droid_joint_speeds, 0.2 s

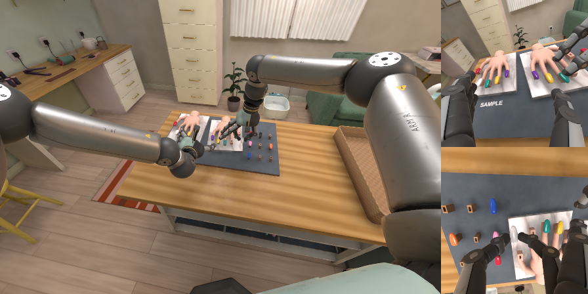R joints 105 28 -116 70 -70 22 60, 656 -217 913, 3 10 -99, 28 95 11, 11, tips 0 -16 145, 23 94 136, 0 13 147, -23 90 139. L joints 105 12 -130 106 -26 -59 -138, 666 -20 929, 88 -23 -41, -37 -87 -32, 126, tips 0 75 144, 23 -74 147, 0 -74 147, -23 -74 147. Torso joints 686. Camera 136 -16 1415, 69 -14 -71, -19 -98 0

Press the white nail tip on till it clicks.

[-0.17, -0.56, -0.08, -0.75, 0.02, 0.25, -0.19, 1.00, 0.000, -0.006, 0.001, 0.000, 0.006, -0.002, 0.000, 0.007, 0.001, 0.000, 0.013, -0.008, -0.31, -0.24, 0.51, -0.30, -0.54, -0.05, 0.09, 0.00, 0.000, 0.000, 0.000, 0.000, 0.000, 0.000, 0.000, 0.000, 0.000, 0.000, 0.000, 0.000, 0.003]
